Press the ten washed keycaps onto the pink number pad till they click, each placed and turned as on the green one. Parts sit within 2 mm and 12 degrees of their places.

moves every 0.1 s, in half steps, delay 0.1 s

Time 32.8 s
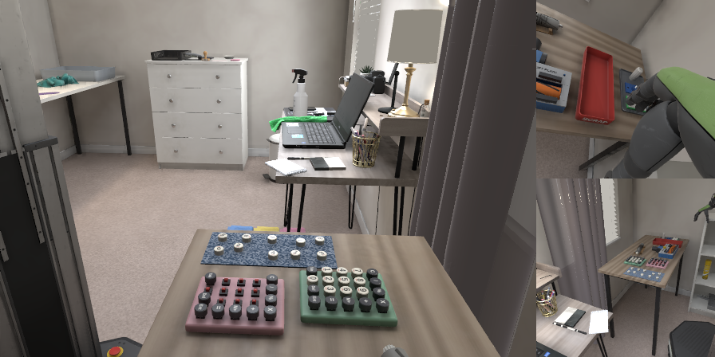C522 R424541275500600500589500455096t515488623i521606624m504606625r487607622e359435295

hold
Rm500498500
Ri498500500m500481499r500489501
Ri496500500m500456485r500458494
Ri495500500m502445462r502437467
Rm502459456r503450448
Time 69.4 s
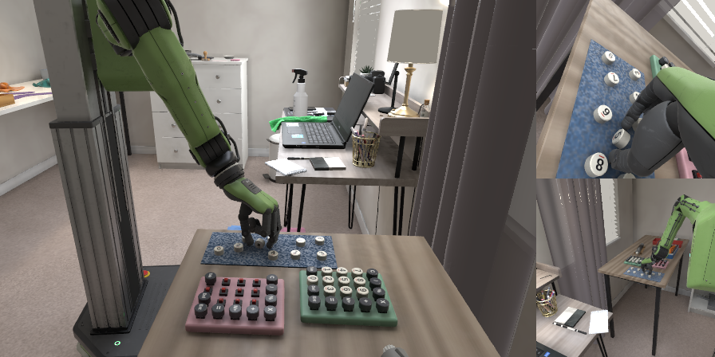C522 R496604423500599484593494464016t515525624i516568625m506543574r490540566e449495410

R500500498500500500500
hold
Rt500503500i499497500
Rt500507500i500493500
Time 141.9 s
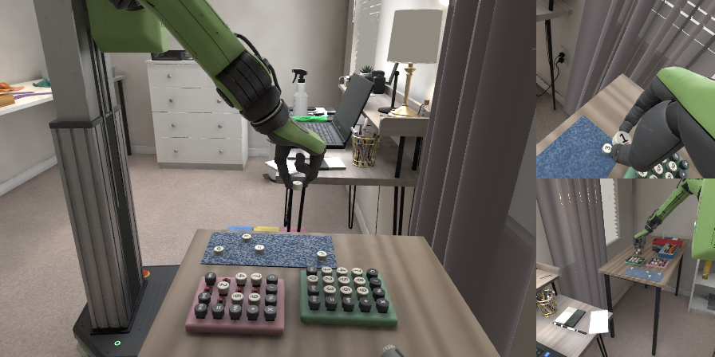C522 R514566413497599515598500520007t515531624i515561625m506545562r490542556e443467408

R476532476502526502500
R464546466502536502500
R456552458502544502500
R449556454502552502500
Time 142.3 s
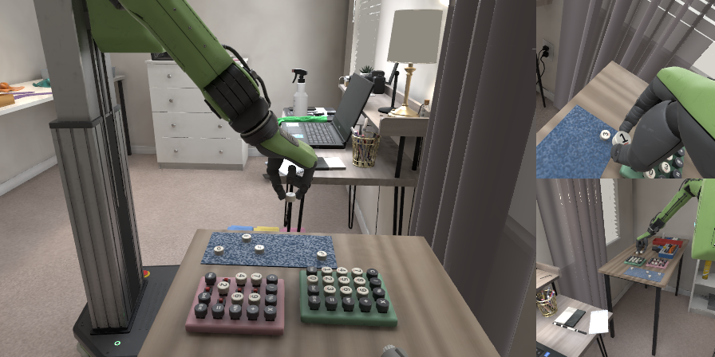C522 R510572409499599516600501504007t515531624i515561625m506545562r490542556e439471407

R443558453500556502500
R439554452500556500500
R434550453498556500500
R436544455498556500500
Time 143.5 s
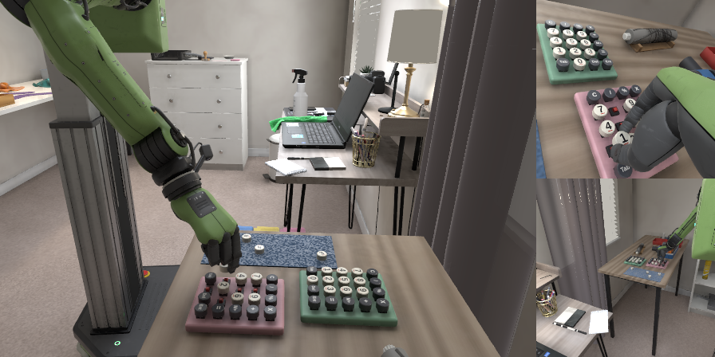C522 R482594388511599510568500427007t515531624i515561625m506545562r490542556e417488405

hold
hold
R502510502e504508499
R500524502e504522499
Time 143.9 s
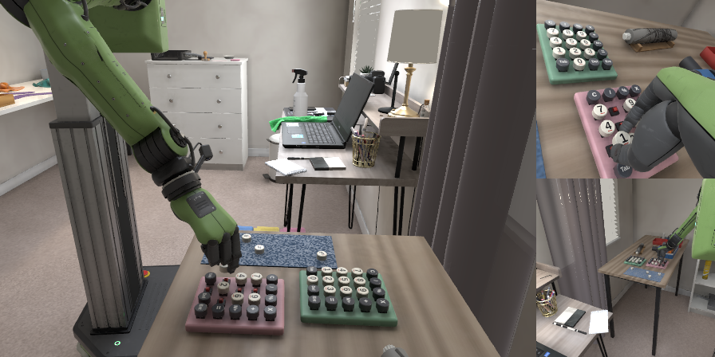C522 R482594388512599510568500426007t515531624i515561625m506545562r490542556e417488405

R500532500e502530500
R502526498e502524500
R502512500t502510498i502489497r500501499
hold
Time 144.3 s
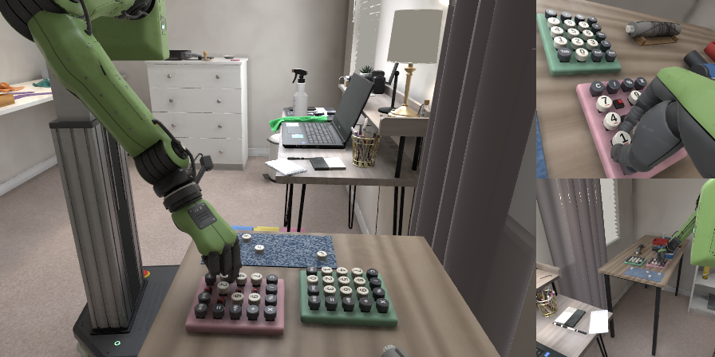C522 R483600388511599510568500426007t515531624i516561625m506545562r490543556e417494405

hold
hold
hold
Rt500505499i500495499
Rt499500500i500501500
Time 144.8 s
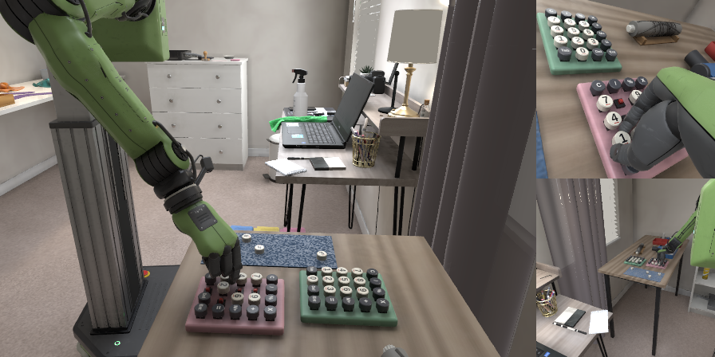C522 R482600388511599510568500426008t516531624i516561626m506545562r490543555e417494405

Rt500498500i500502500
Rt500497500i500503500
Rt501496500i500503500
Ri500504500m500500501r500500501
Rt500498500m500500502r500498504
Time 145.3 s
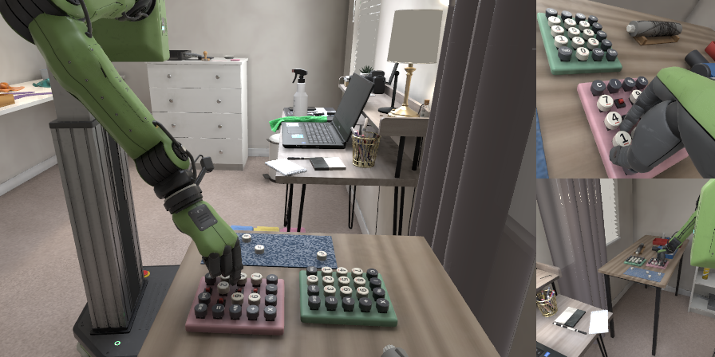C522 R482600388511599510568500426012t515528625i516564626m506545562r490543555e417494405

Rm500499505r500498504
hold
Rm500500502
R500496500495500503500m500500501
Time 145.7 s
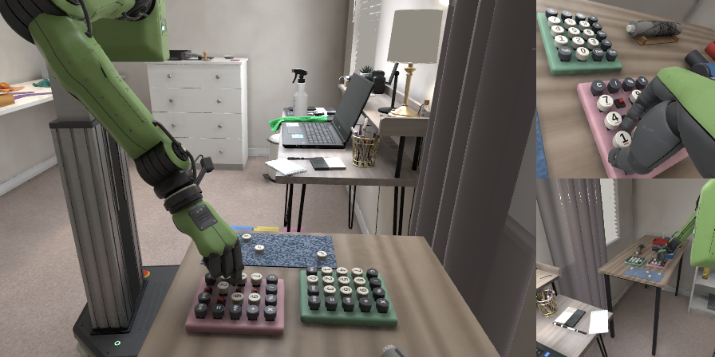C522 R482600388511599510568500426015t516526625i516567625m506544567r490541559e417494405

R500490502487502505500
R501484506478502508500m500500502r500499503
R503478507474502509500i499501500m500500502r500499505
R500478520478500508500t499499500m500500502r500499505
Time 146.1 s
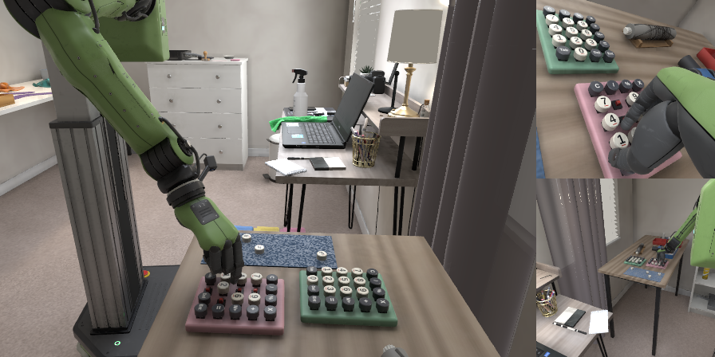C522 R482598388507600499567494426015t516526625i516567626m506544568r490541561e422489404

R497484542484496507500m500500502
R489494561492492507500m500500502r500500502
R484504572501488506500m500500502
R482512576507484506500m500500502e448538503
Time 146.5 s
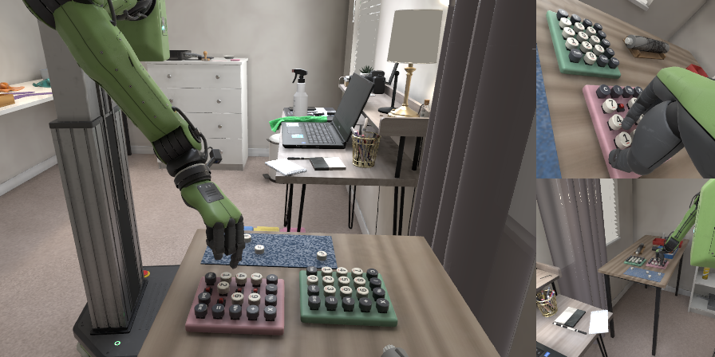C522 R481595398503599489570490430016t515525625i515569626m507544571r490540565e422489404

R479518577511482504500m500500502e436548505
R480518571514484503500m500500502e443544508
R483518560512486503500e457536509
R489514541510490502500m500500502e472524506
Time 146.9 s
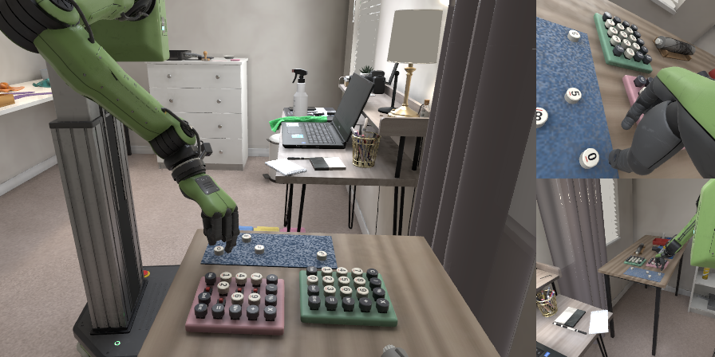C522 R476599413500600497578498438016t515525625i515569626m507544573r490540566e410499406

hold
hold
hold
R500500500500500500500
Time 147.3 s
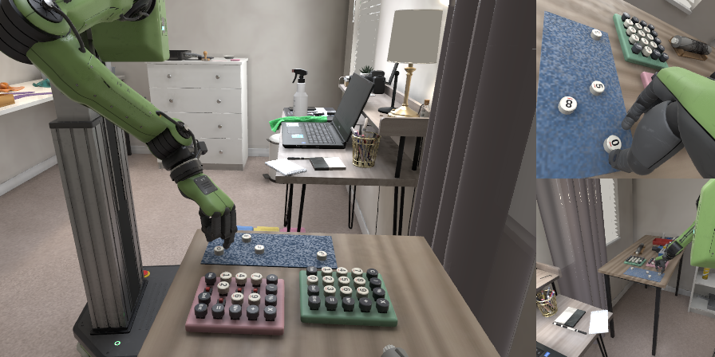C522 R475600417500600500580500441016t515525625i515569626m507544574r490540566e409500406

R500504502e498506500
R500516502e500518500
R502526500e500526500
R502524498e502524498
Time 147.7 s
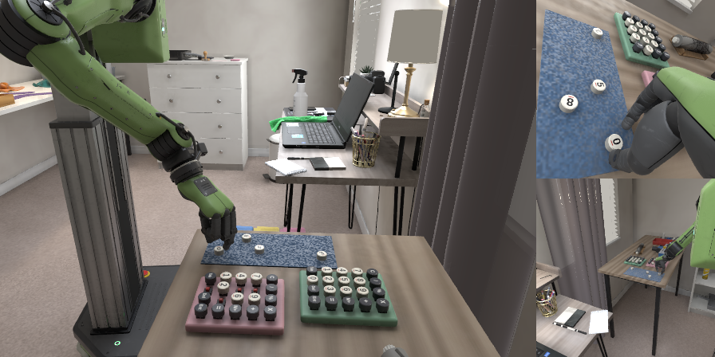C522 R475602417500600500580500441016t515525625i515569626m507544574r490540566e409503406

R502512500e502512498
Re500502500
hold
R498500500
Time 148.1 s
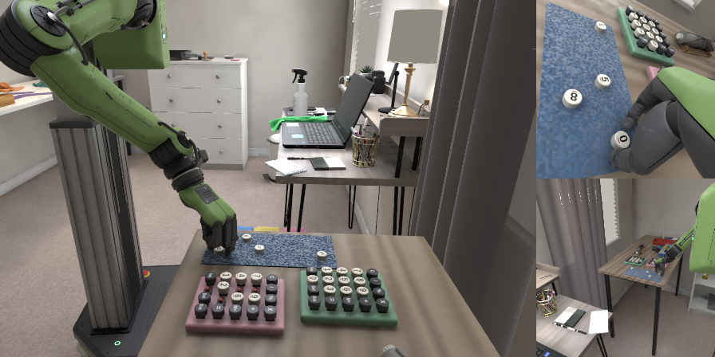C522 R476605417500600500580500441016t515525625i515568626m507544574r490540566e409505406

hold
Rt500505500i500495500
Rt500506500i500494500
hold
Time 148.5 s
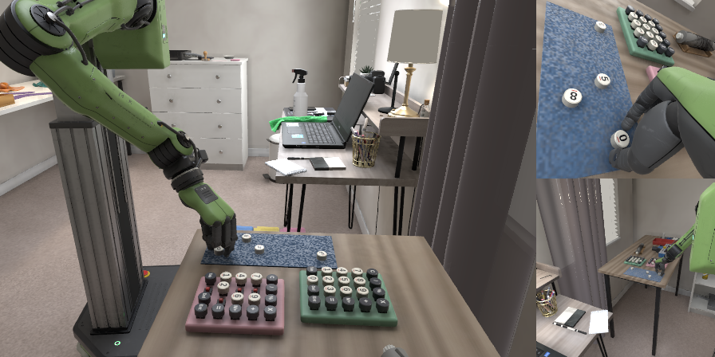C522 R475605417500600500580500441013t515527625i515567626m507544574r490540566e409504406

Rt500505500i501494500
Rt500502500i500497500
Rt501504498i501494498m500500499
Rt501508497i502490496m500500497r500500497
Rt501512496i502488496
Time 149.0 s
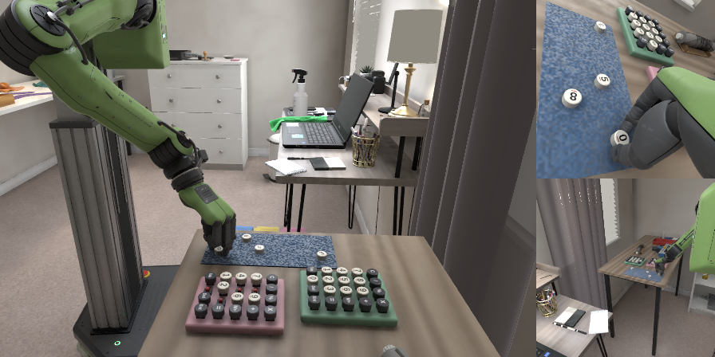C522 R475605417500600500580500441007t515530624i515562625m507544574r490540566e409505406

Ri502490497m500500497r500500497
R500494502498498502500t501508498i501494498m500500497r500500497
R502488502493496505500t500504499i500497499m500500497
R504482501490490508500m500500497r500500497
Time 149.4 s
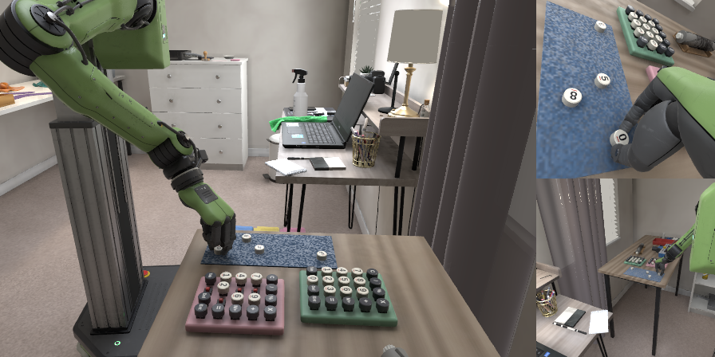C522 R475604417499600499581500441007t515531624i516562625m507544570r490540561e411503406

R513478499490482510500t501504499i500496499m500500497r500501498
R534484493492472509500
R555492483498462508500
R564498469503452505500
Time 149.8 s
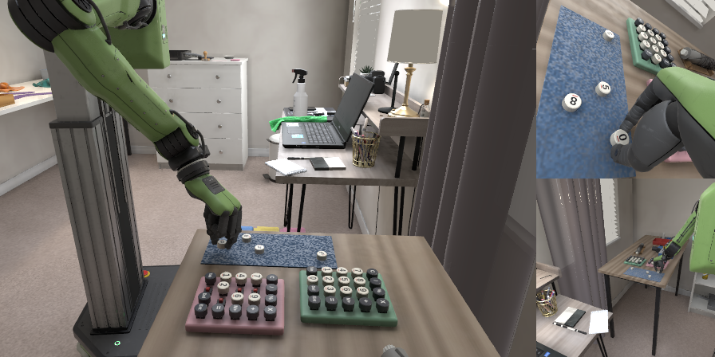C522 R479600416495600492588501452007t515531624i515562625m507544567r490541559e422495404

R564498461509446504500
R551492452511442504500t500505499i501495499
R534484446511438504500t500506499i501494499
R512478443512436501500t500507498i501492498m500500499r500501499
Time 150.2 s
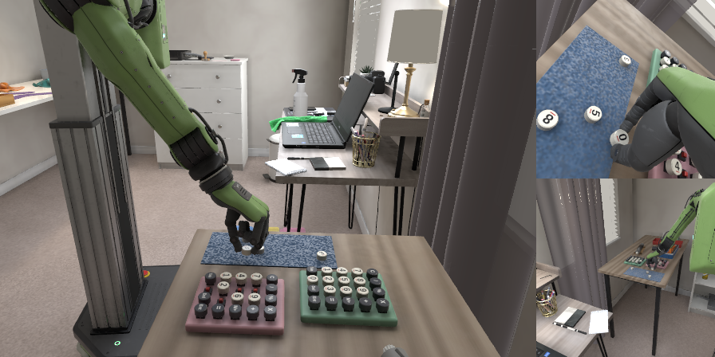C522 R492599407493600495600507495007t515531624i515562625m507544567r490541559e432488405

R490472441511438498500t500508498i501491498m500501498r500501498
R468470438509442498500t501510498i502490497m500500497
R454470439507446497500t501511497i502489496m500501498r500501498
R445472443505452495500
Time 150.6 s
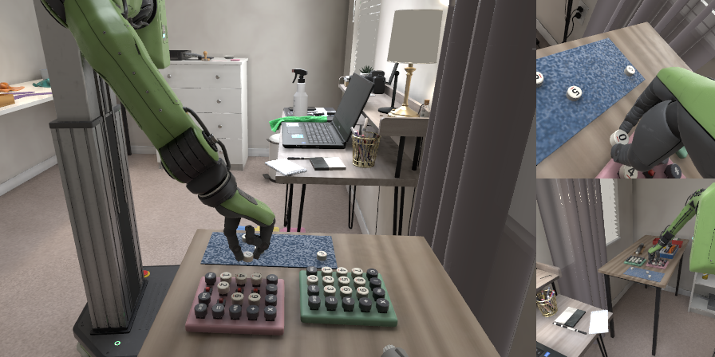C522 R489593393495600499592505540007t515531624i516561625m507545564r490542557e430489405

R439474450503458495500i501490497m500500499
R443478459501466494500
R453482469501474496500
R473488484500486498500
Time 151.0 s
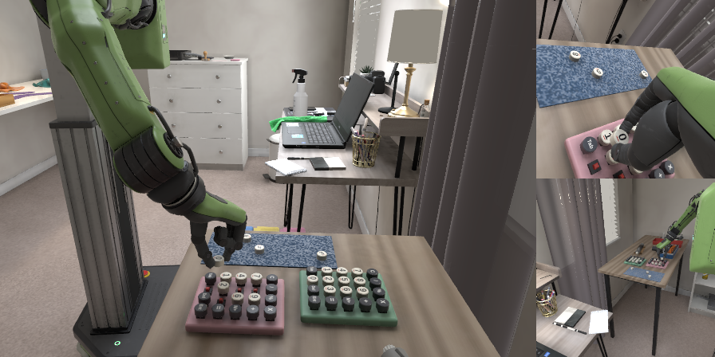C522 R477588383500600500577500564006t515532624i515562625m507545563r490543556e427492404

Rt501508498i501491497
Rt501504499i501494499
Rt501503499i501496499m499500502r500499501
Rm499500503r500499502
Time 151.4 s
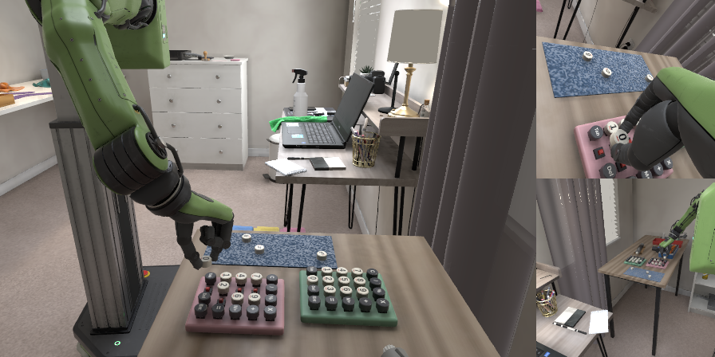C522 R475587382500600500574499567007t515531624i515562626m507545563r490543556e427492404

hold
R500504500t500505499r500500502
R500516500e500516500
R500532500e500532500
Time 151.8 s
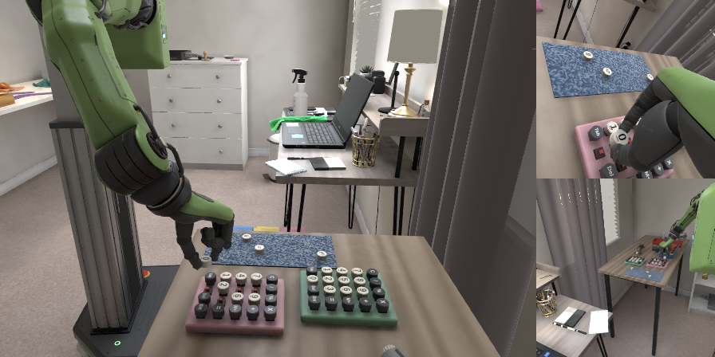C522 R475588382500600500574500567008t515531624i516562625m506545565r490542559e427493404

R500538500t500504499m500499501e500538500
R500530500e502532500
R500514500e502516500
hold
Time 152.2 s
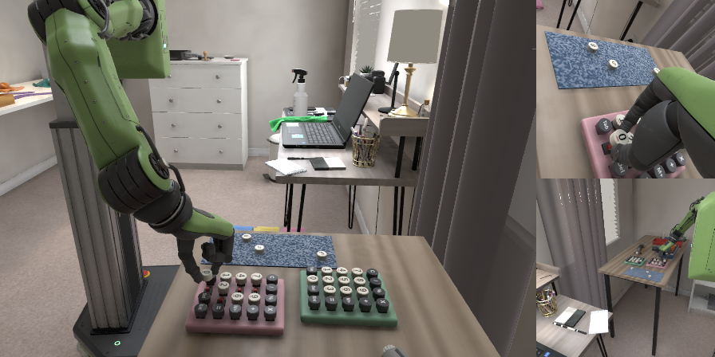C522 R475595382500600500574500567007t515531624i516562625m506544566r490542559e427499404

hold
hold
hold
R500504500
R500514500e500514500
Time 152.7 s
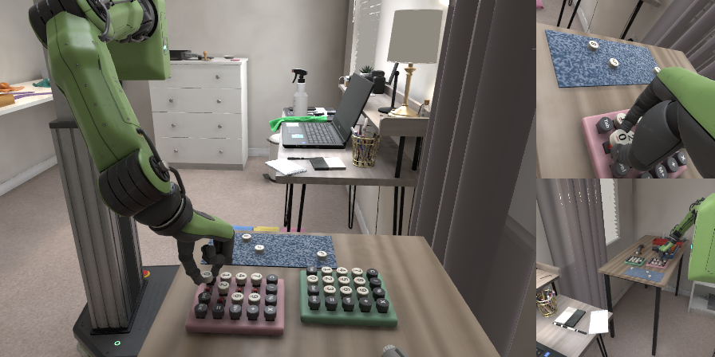C522 R475595382500600500574500567007t515531624i516562625m506544566r490542559e427499404

R500524500e500526500
R500526500e500528500
R500516500e502518500
hold
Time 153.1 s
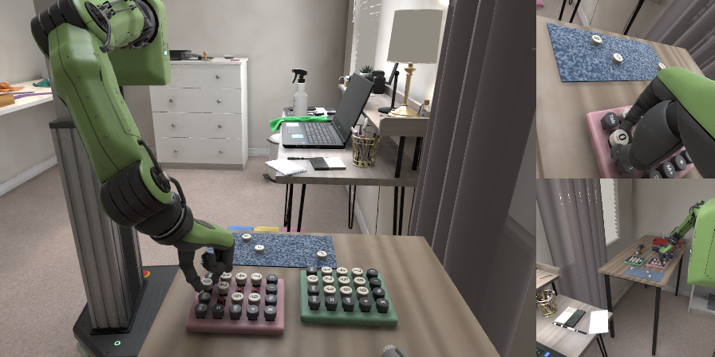C522 R475600382500600500574500567007t515531624i516562625m506544566r490542559e427504404

R500500502t501504499r500499500
Rt502504499
hold
Ri500496499
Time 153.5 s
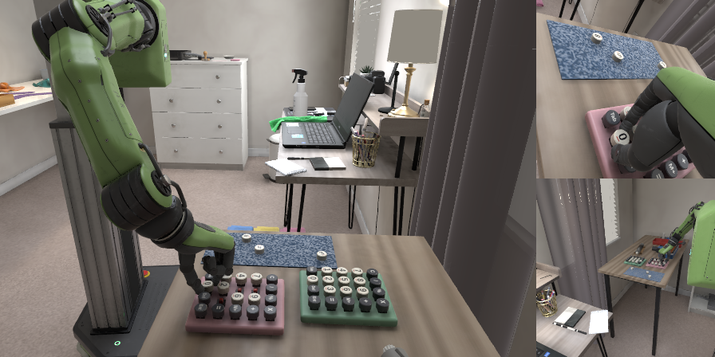C522 R475600382500600500574500567007t515531624i516562625m506544566r490542559e427504404

Rt500502500i500498500
Rt499500500i500501500
Rt500498500i500502500
Rt500497500i500503500
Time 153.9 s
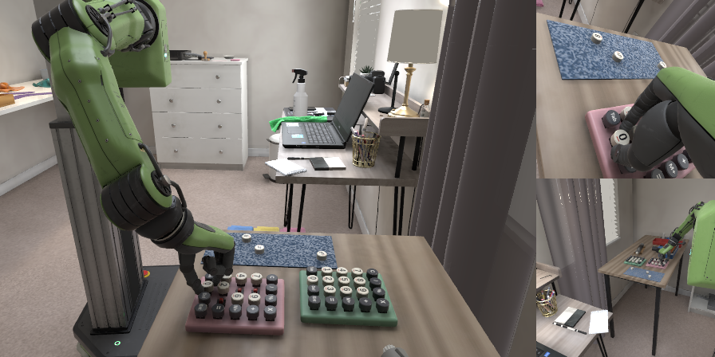C522 R475600382500600500574500567008t514530624i516563626m506544566r490541559e427504404

Rt501496500i500503500
Rt500498500i500503500m500500502r500500502
Rt500499500m500501503r500499504
Rm500500502
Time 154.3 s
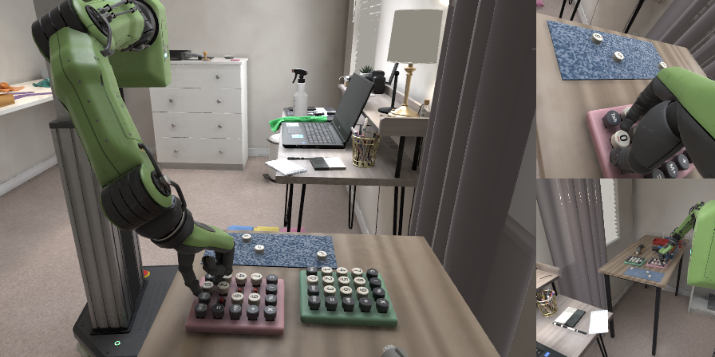C522 R475600382500600500574500567013t515527624i516566626m506544567r490541559e427504404

R500496500502500500500i499502500m500500502
R502490500504498501500i499502500
R502484500506496501500m500500502
R502478500506494501500t500498500i500501500m500500502r500500501
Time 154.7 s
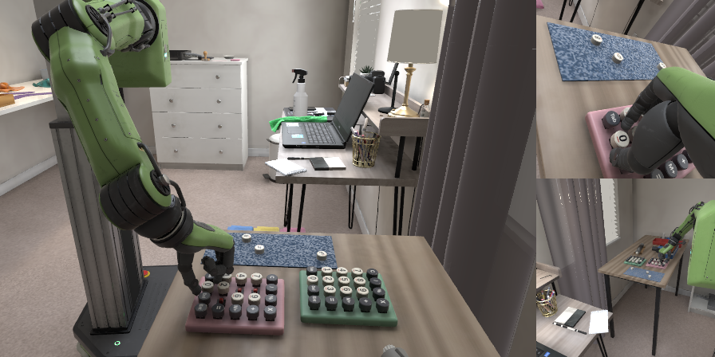C522 R475599382500600501574499567014t515527624i515568626m506544570r490540563e427504404

R505480513506488501500m500500502r500500502
R513486534508482500500m500500502r500500502
R519492555508476500500m500500502r500500502
R524498569509472498500m500500502
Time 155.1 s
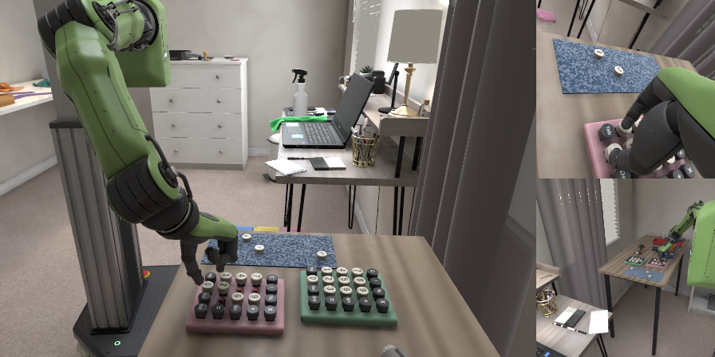C522 R477595387499600507566495575016t515525624i515569626m506543572r490540565e431502405

R528504580507470497500
R528508588505470497500m500500501
R527510592503470495500
R527512594499470494500
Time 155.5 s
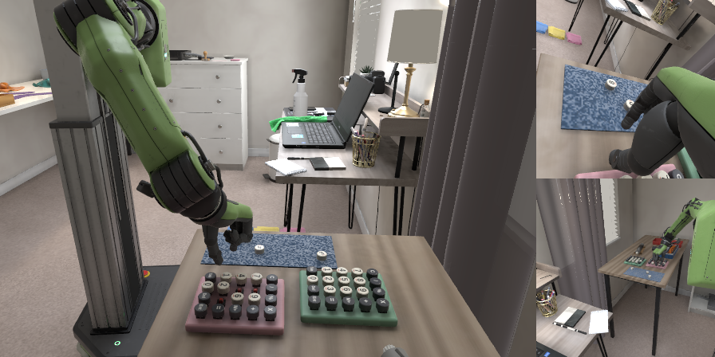C522 R482596402499599510550492586016t515525624i515569626m506543574r490540566e436499406

R523512591497474493500
R518512586495478493500
R515510575495480493500
R512506560495484493500
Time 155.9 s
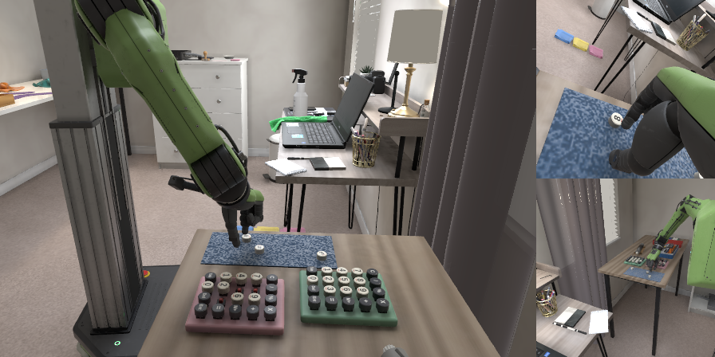C522 R488599423502600508530492595016t515525624i515569626m506543574r490540566e444494408

R507504536497492495500
R503500515
hold
R500500500
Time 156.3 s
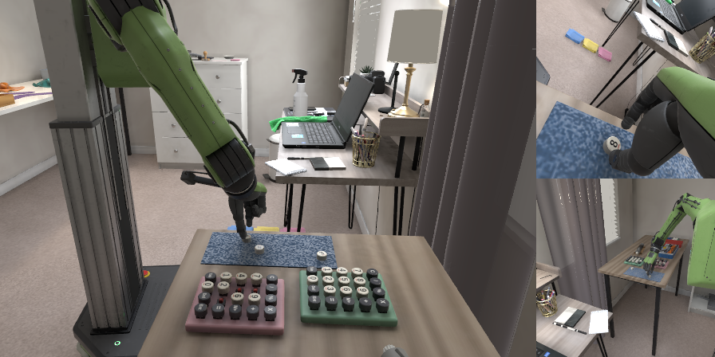C522 R489600430504600506525493597016t515525624i515569626m506543574r490540566e446493409

hold
hold
R500508502497500497500
R500518502491502494500
R498522502490504492500
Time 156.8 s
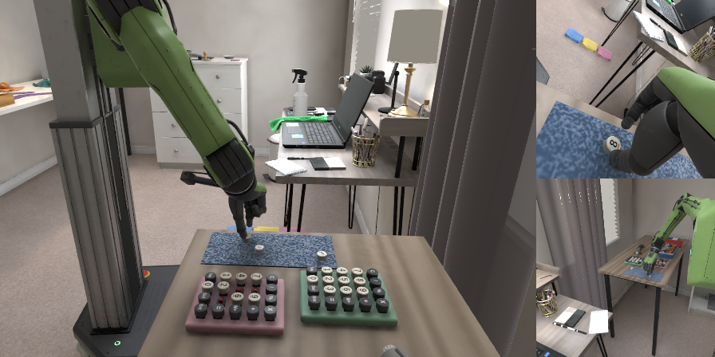C522 R489601430506600504525495597016t515525624i515569626m506543574r490540566e445493409

R498520502490506492500t501501500i500498500
R500514500493504492500t501505500i500494500
R500508502497502495500t500505500
R500502500498500498500t500504500i500494500
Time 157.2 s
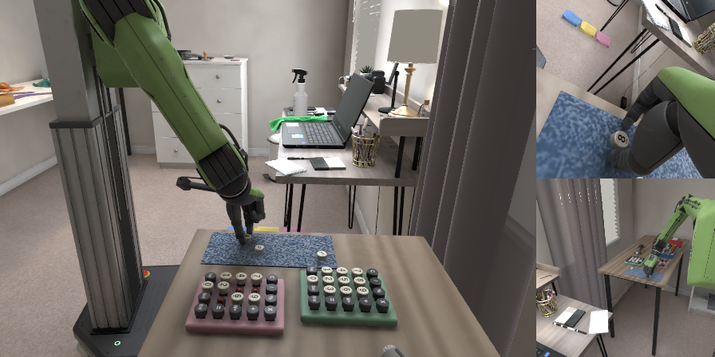C522 R489604430512599497528499596012t515527624i515566626m506543574r490540566e443495408

R500500500t500504500i500495500
Rt500504500
Rt500502500i500496499
Rt500506498i501492497m500500499r500500499
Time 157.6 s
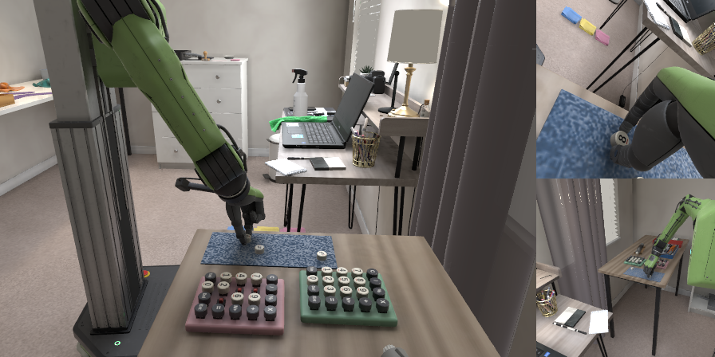C522 R489604430512599497528499596008t515530625i515562626m506543574r490540566e443495408

R500498500t501510497i502488496m500500497r500500497
R500492500t501511496
R500488500t502513497i502489497m500500497r500500497
Rt501512497m500500497r500500497
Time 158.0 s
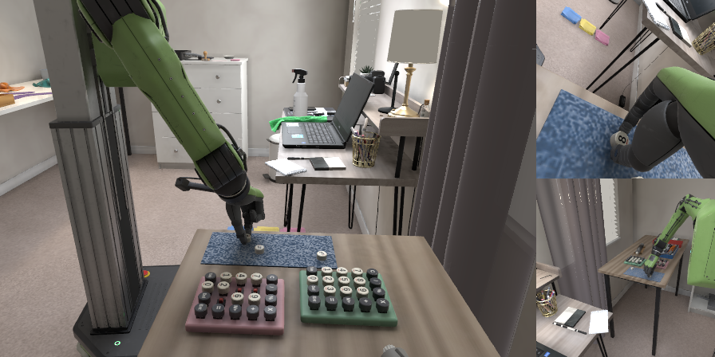C522 R489604430512599497528499596007t515530624i516560625m506544572r490540563e443494408

Rm500500497
Rm500500497r500500497
hold
R500498502m500500497r500501497
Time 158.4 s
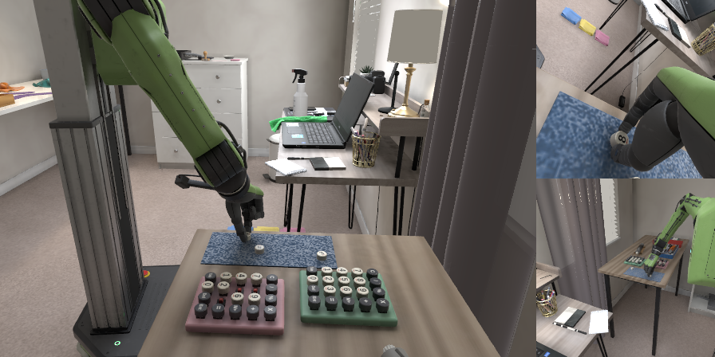C522 R489603430512599497528499596006t515531624i516560626m506544568r490540560e443493408

R500496502502500500500
R504490501506504501500t502511497m500500497r500501498
R508484500509512504500
R516484503509522504500
